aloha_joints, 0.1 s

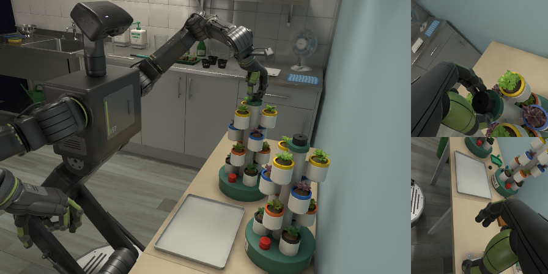R joints 114 118 -87 115 122 -97 -53, 222 -452 261, 0 -1 -100, 51 86 -1, 66, tips 15 6 124, 24 87 126, 6 87 126, -10 40 66, -22 39 60. L joints 140 31 -123 93 97 -102 111, 491 246 392, 0 0 -100, -41 -91 0, 34, tips 15 -22 125, 24 -71 125, 7 -70 126, -10 -40 66, -21 -40 59. Torso joints 382. Base. Camera 658 -814 734, -28 86 -44, 94 33 6
[2.450, 0.539, -2.149, 1.627, 1.694, -1.775, 1.944, 0.35, 0.015, -0.022, 0.125, 0.024, -0.071, 0.125, 0.007, -0.070, 0.126, -0.010, -0.040, 0.066, -0.021, -0.040, 0.059, 1.997, 2.054, -1.525, 1.999, 2.124, -1.689, -0.931, 0.69, 0.015, 0.006, 0.124, 0.024, 0.087, 0.126, 0.006, 0.087, 0.126, -0.010, 0.040, 0.066, -0.022, 0.039, 0.060, 0.382, 0.000, 0.000, 0.000]

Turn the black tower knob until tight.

[2.473, 0.692, -2.094, 1.768, 1.588, -1.595, 1.582, 0.16, 0.017, -0.048, 0.117, 0.022, -0.059, 0.123, 0.005, -0.059, 0.121, -0.010, -0.040, 0.063, -0.021, -0.040, 0.057, 1.997, 2.054, -1.527, 1.998, 2.123, -1.688, -0.933, 0.69, 0.015, 0.006, 0.124, 0.024, 0.087, 0.126, 0.006, 0.088, 0.126, -0.010, 0.040, 0.066, -0.021, 0.039, 0.060, 0.382, 0.000, 0.000, 0.000]
